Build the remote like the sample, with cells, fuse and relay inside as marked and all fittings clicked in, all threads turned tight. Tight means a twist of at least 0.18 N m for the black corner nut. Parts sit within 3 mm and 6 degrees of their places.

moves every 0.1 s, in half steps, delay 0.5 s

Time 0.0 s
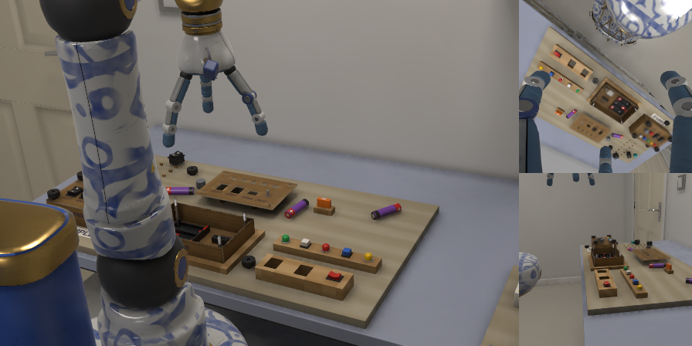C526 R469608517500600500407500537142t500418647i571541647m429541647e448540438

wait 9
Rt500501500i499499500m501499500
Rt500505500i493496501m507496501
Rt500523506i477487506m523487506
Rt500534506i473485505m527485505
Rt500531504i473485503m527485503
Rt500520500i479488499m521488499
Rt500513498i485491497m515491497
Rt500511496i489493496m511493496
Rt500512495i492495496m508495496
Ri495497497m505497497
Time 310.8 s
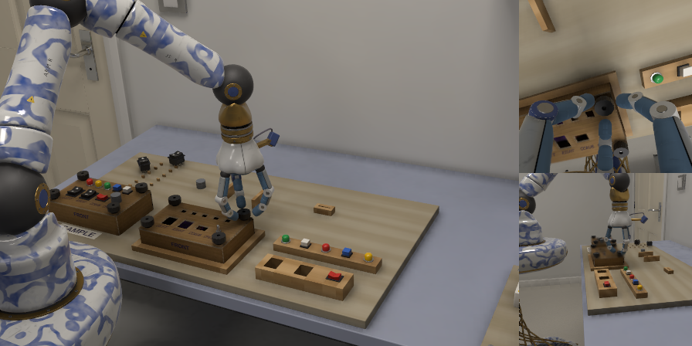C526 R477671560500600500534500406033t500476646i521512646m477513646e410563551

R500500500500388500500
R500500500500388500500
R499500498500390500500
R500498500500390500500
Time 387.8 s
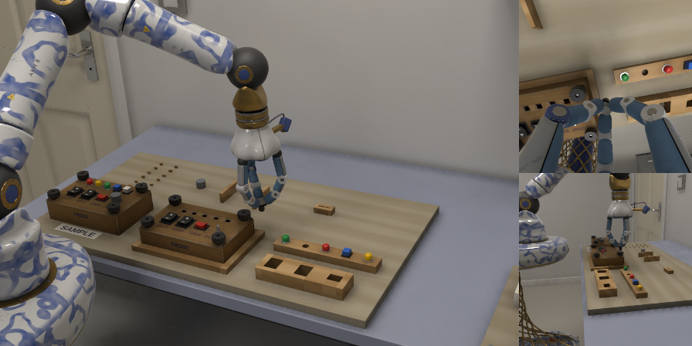C526 R485662553502600498534497406010t500489646i511507646m487507647e409568559

Rt500504498i490498495m512495494
R500500500
hold
hold
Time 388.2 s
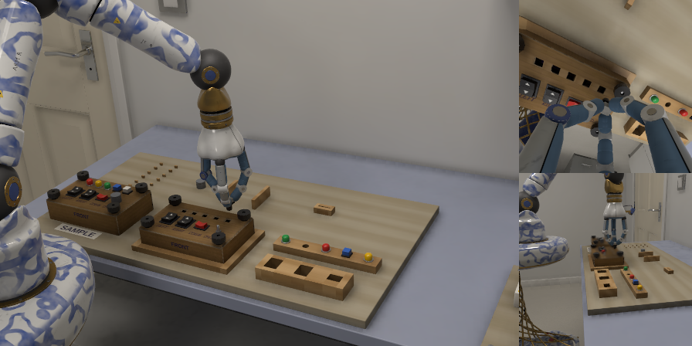C526 R469665560504600497586495449010t500489645i512507646m487507647e398559553

hold
R500508500501498502500
R503516501504496503500
R503516501
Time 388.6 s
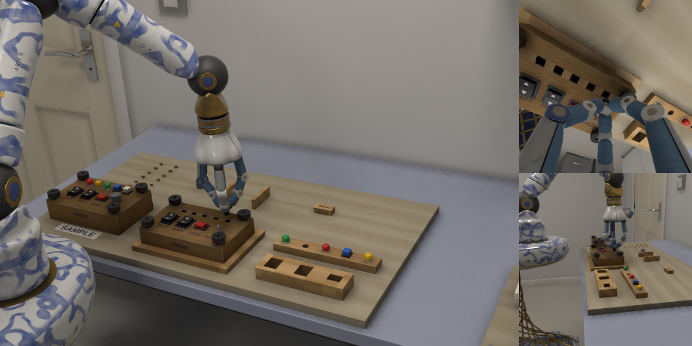C526 R468667560503600496588495452010t500489646i512507646m487507647e398559554

R500514500
R498514501
R500512500t500504498m513496493
R502508499
hold
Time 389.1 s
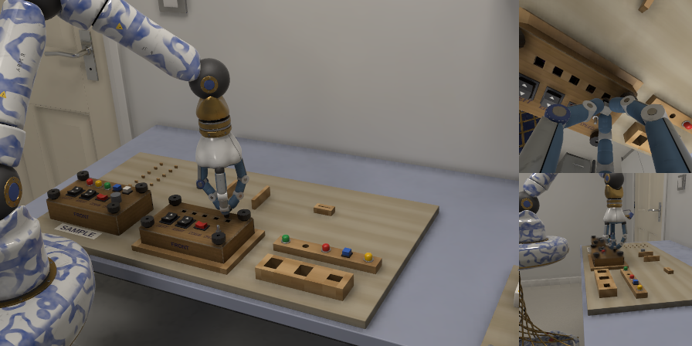C526 R468669561502600497588497453010t500489646i512507646m487507647e400560554

hold
hold
Rt500502499i494499498m507497497
Rt500499500i499500500m501500500
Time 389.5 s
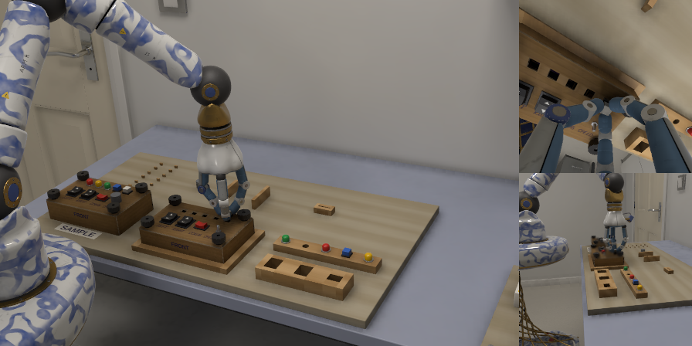C526 R468672561502600498589497454010t500489646i512507646m487507647e401561555

Ri501501500m499500500
Rt500498500i501501500m499501500
Rt500498500i502501500m499501500
Rt500497500i502502500m498501500
Rm498501499
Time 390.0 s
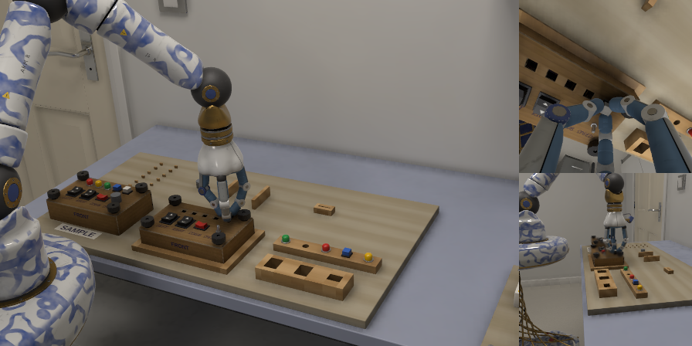C526 R468672561502600498589497454010t500489645i512507646m487507646e402561555

Rt500497500i501501500m499501499
Ri501500500
hold
hold
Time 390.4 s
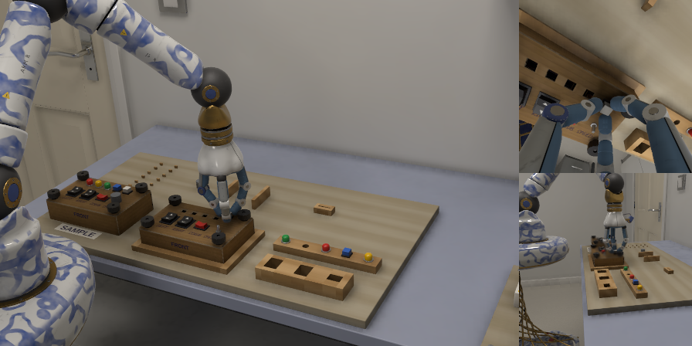C526 R468672561502600498589497454015t500487646i514508646m485508647e402561555

Rt500499500
hold
Rt500499501
Rt500499501
Rt500501500i498499500m501499500
Rt500505500i496498500m503498500
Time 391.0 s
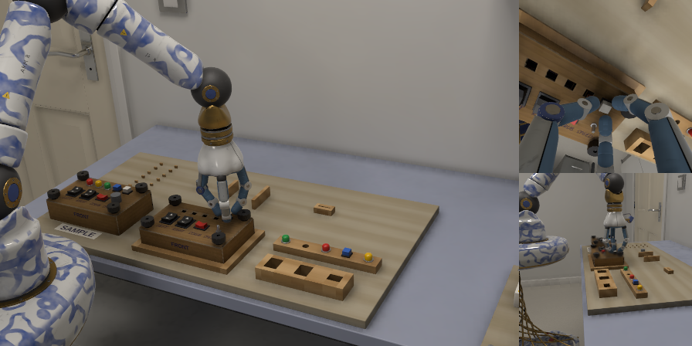C526 R468672561502600498589497454020t500482646i516509646m484510646e402561555

hold
Rt500504500i496498500m503498500
Rt500505500i498499500m504498500
Rt500505500i501500500m500501500
Rt500502499i497498498m503499499
Rt500504497i491495495m507496496
Rt500506495i487493493m511493493
Rt500505497i490495496m509494495
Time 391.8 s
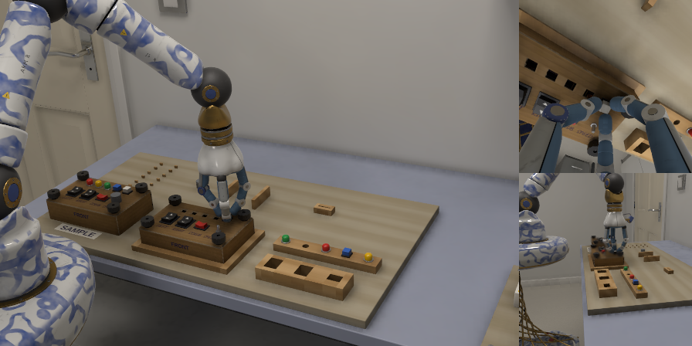C526 R468672561502600498589497454014t500486647i513508647m486508646e402561555

R500500500500502500500t500505497
R500500500500512500500t500503499i496499498m505499499
R500502500500520500500
R498502501500516500500i495499498
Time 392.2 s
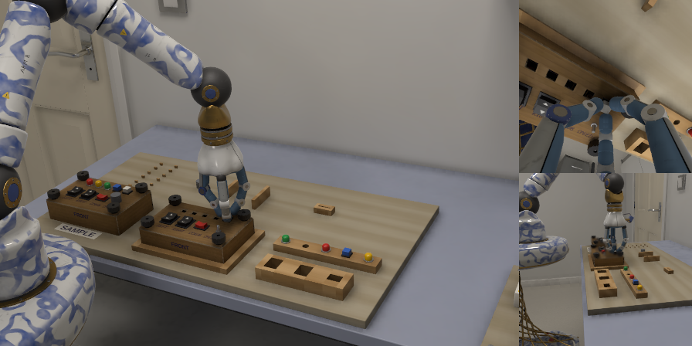C526 R468672561502600498589497454012t500488647i513507646m486508647e402561555

hold
R500502500
Rt500502499i494498497m504498498
Ri496499498m503499499
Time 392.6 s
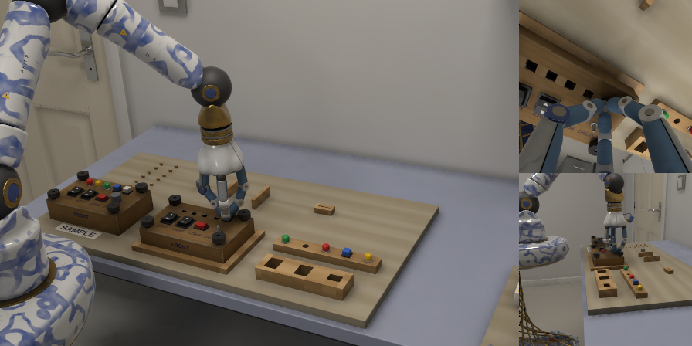C526 R468672561502600498587497450007t500489645i510505646m488506645e401561555

Rt500501500i499500500m501500500
Rt500499500i501500500m500501500
Rt500499500i501501500m499501500
Rt500498500i502501500m498502500
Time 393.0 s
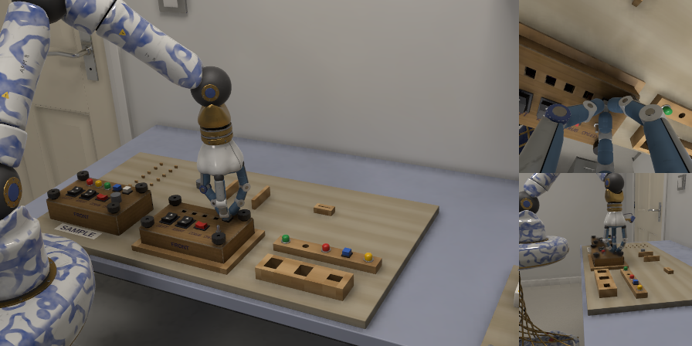C526 R468672561502600497583497444007t500489645i510506646m489506645e401562556

Rt500497500i502502500m497502500
Rt500496500i503502500m496503501
Ri503502500m496503501
Rt500499500i502501500
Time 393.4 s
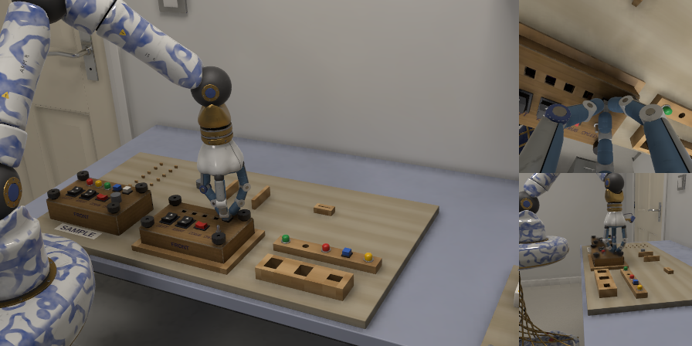C526 R468672561502600497583497444009t500489646i511506646m488506645e401562556

Rt500499500i501501500m500500501
Rm502499500
Rm502499500
hold
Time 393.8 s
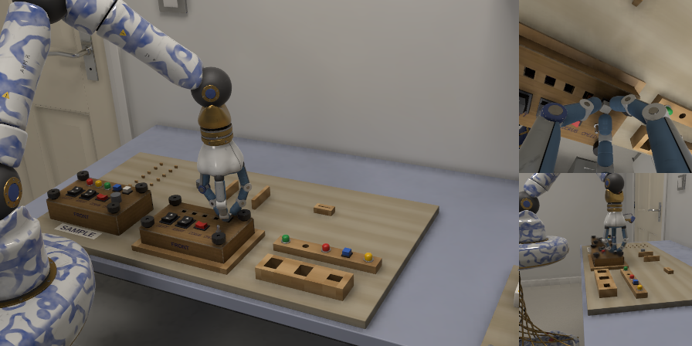C526 R468672561502600497583497444016t500485646i514507646m485508645e401562556

hold
Rt500503501i497499501m503498501
hold
Rt500504501i497499501m504498501
Rt500505500i500501500m500500499
Rt500505500i500501500m500500499
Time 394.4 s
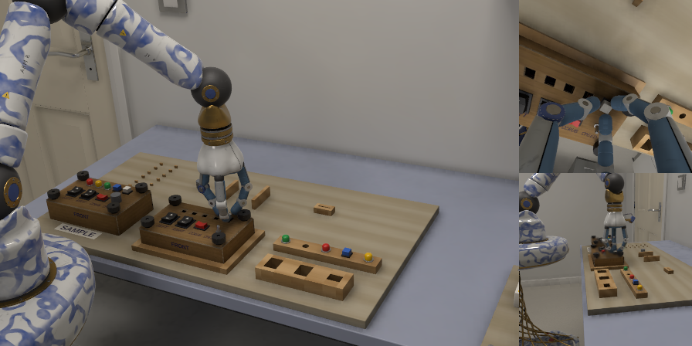C526 R468672561502600498583497444017t500483646i515508646m485508646e401562556

Rt500502499i496498498m504498498
Rt500504497i491495496m510495496
Rt500506496i488493494m513493494
R500500500500494500500t500508496i488493494m513493494
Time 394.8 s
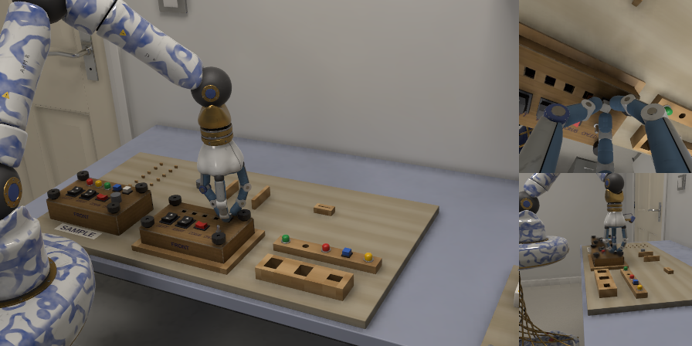C526 R468672561502600498583497444013t500487647i514507647m487507648e401562556

R500500500500486500500i488495494
R500500500500486500500t500504498i492497497m508497497
Ri493498497m508497496
R500502500500498500500
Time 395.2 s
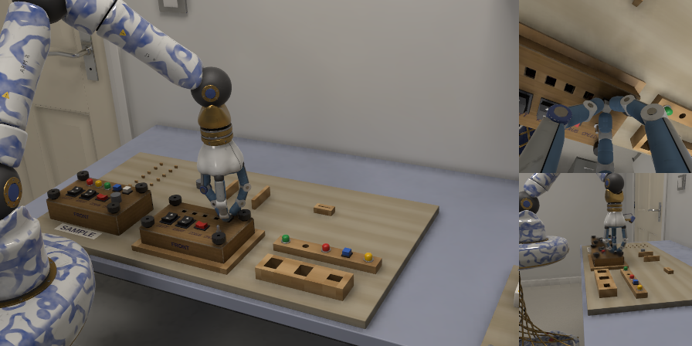C526 R468672561502600498583497444010t500489646i512507646m488507646e401562556

hold
hold
Rt500502499i496499498m505498498
Rt500501500i499500500m500500501
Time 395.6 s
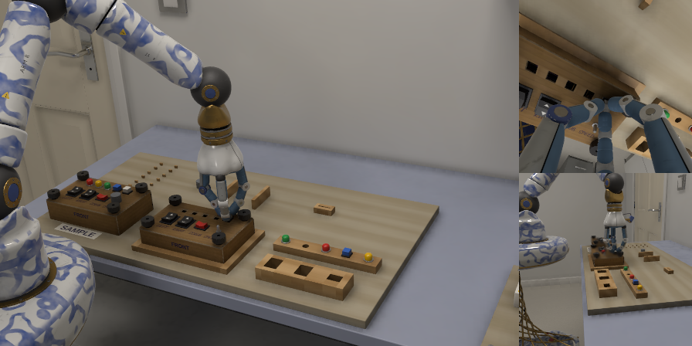C526 R468672561502600498587497451008t500490646i512506646m488506647e401561555

Rt500499500i501500500m499500500
Rt500498500i501501500m499501500
Rt500497500i502501500m498501500
Rt500497500i503502500m498502500
Rt500495500i505504500m496503499
Rt500495500i503503500m497502499
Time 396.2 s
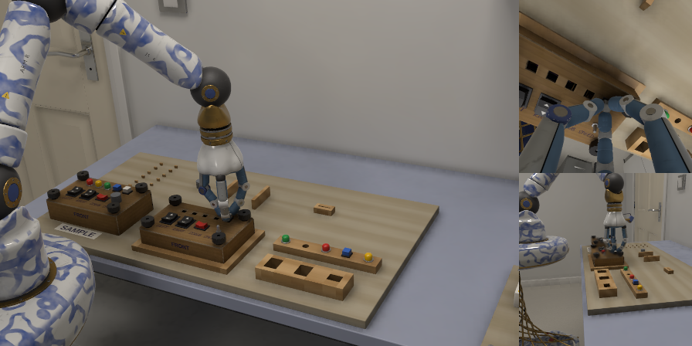C526 R468672561502600498587497452009t500489646i512506646m488506647e401561555

Ri501501500m499501499
hold
hold
hold
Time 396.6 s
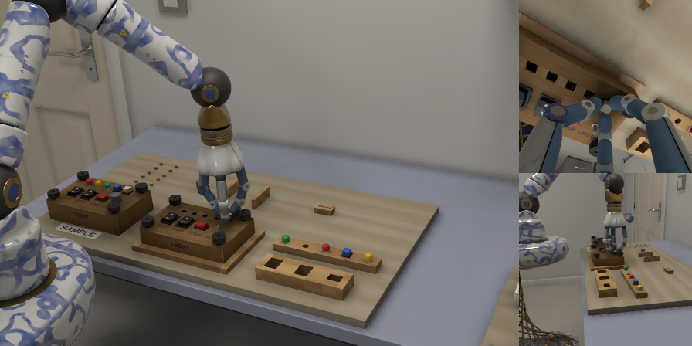C526 R468672561502600498587497452015t500486646i514507647m485507647e401561555

Rt500505500i496498500m504498500
hold
Rt500505500i496498500
Rt500505500i496498500m504498500
Rt500505500i499500500m500501500
Rt500505500
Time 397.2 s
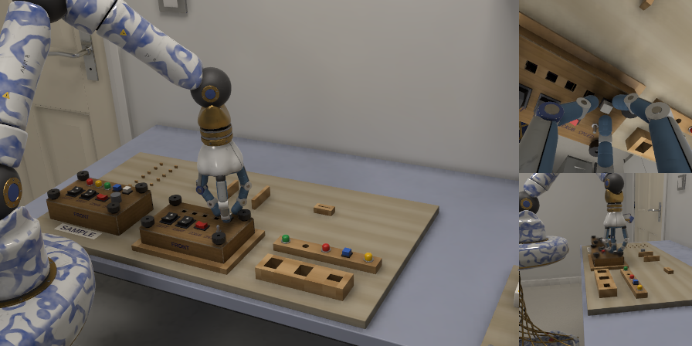C526 R468672561502600498587497452022t500481646i517509646m483509646e402561555

Rt500502499i495497498m505498498
Rt500504497i490494495m510494495
Rt500507495i487493493m513492493
hold
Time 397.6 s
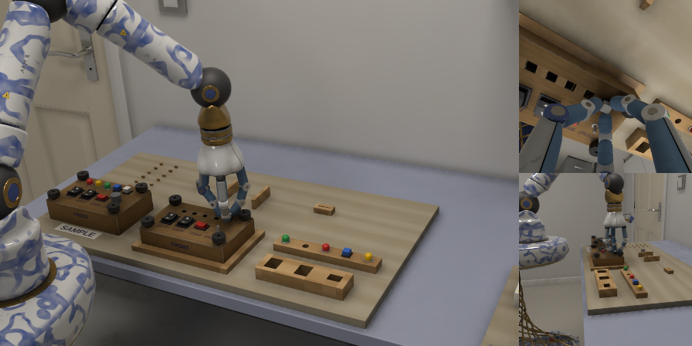C526 R468672561502600498587497452013t500487647i513507647m487507647e402561555

R500500500500502500500m511495494
R500500500500508500500i489495494
R500500500500508500500
R500500500500504500500
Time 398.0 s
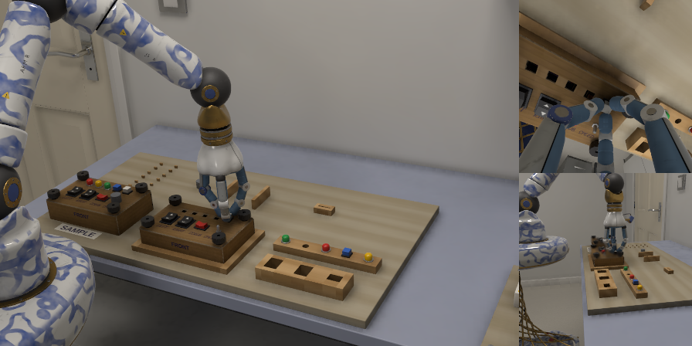C526 R468672561502600498587497452010t500489647i512507647m487507646e401561555

hold
hold
Rt500503498i494498497m506497497
Rt500499500i499500500m501500500
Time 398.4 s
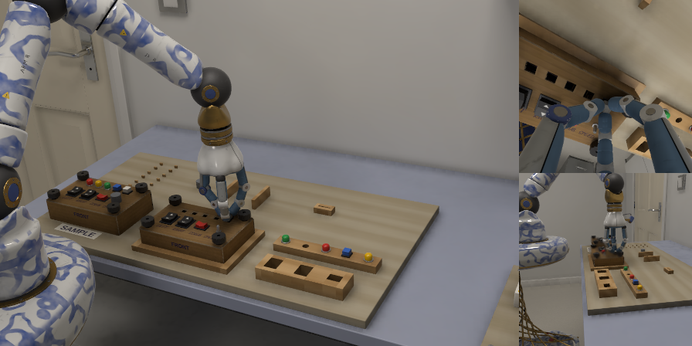C526 R468672561502600498586497449009t500490646i512506646m488506646e401561555

Ri501500500m499501500
Rt500499500i501501500m499501500
Rt500498500i502501500m498501500
Rt500497500i502502500m498501500
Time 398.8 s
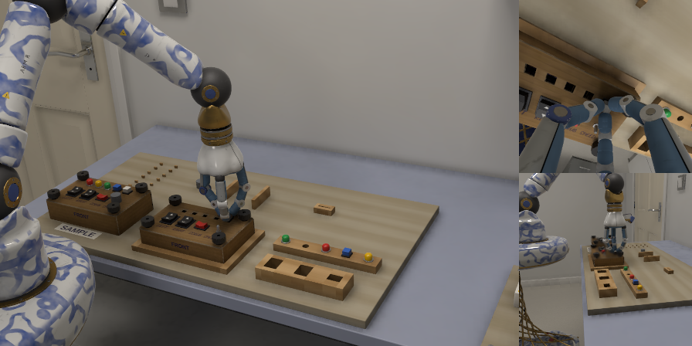C526 R468672561502600497585497448008t500490646i512506646m488506646e401562556

Rt500497500i503502500m497502500
Rt500496500
Ri501501500m500501500
Rt500497500
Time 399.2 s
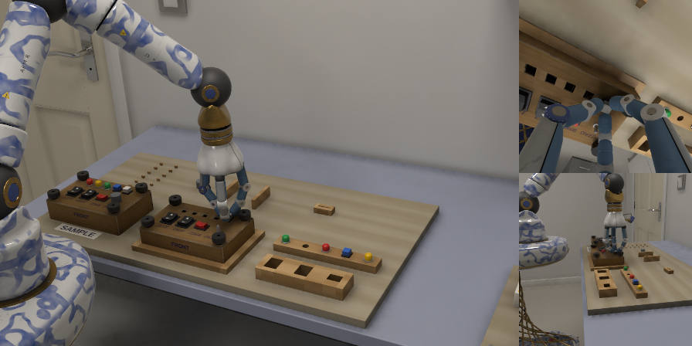C526 R468672561502600497585497448012t500488646i513507647m486507646e401562556

hold
hold
R502480499500502500500t500496500i504503500m496502500e491496500
R507462496500506500500t500496501
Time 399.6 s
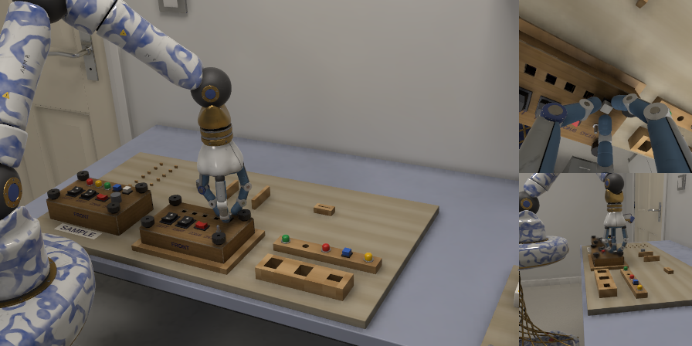C526 R468672561502600498585497448019t500484646i516509647m483509646e401562556

R535468484500528500500
R566486467503552501500
R589496458503568501500t500499500
R597498453502578499500
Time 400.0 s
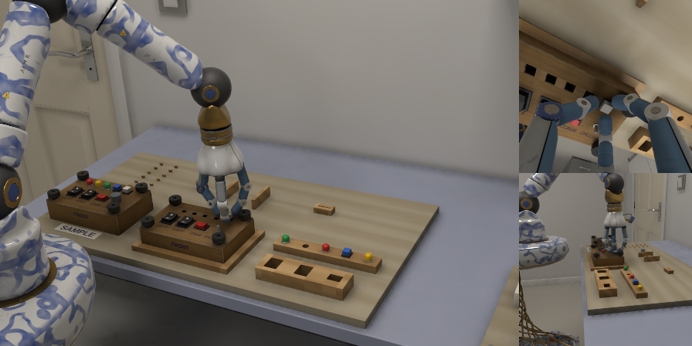C526 R468672561502600497585497448021t500481646i516509647m484509646e401562556

R601500451502582499500
R603502450502582499500
R604502449502580499500
R603500450502580499500e585568480
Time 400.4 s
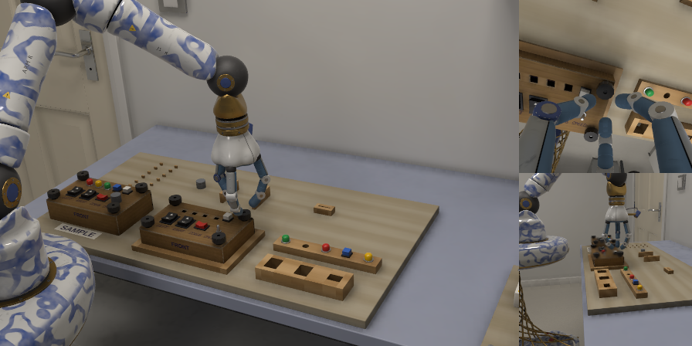C526 R478666556501600498568498426029t500478647i520511647m480511646e404563556

R601502451501580497500
R592510456501574497500
R563530469504550498500
R533544485502526499500
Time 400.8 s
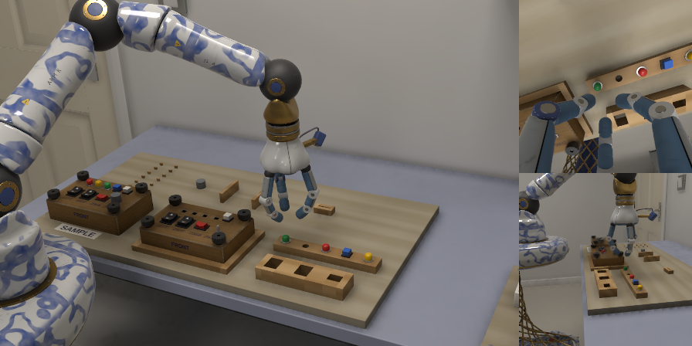C526 R498666547500600498520498402030t500477647i520511647m480511646e422575558

R512530496501510497500
hold
R500500500
hold
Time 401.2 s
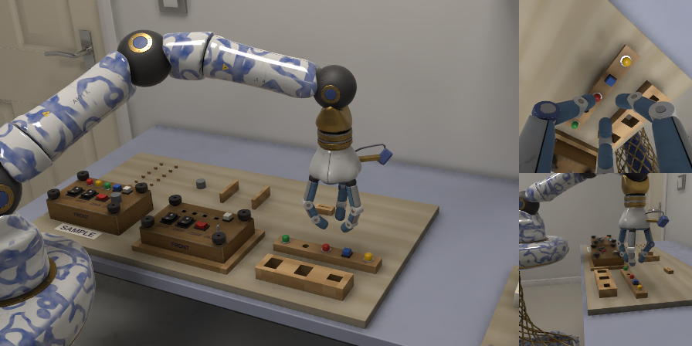C526 R521668535499600499457499410030t500477647i520512647m480511646e441590551

hold
hold
R500518500
R503536501
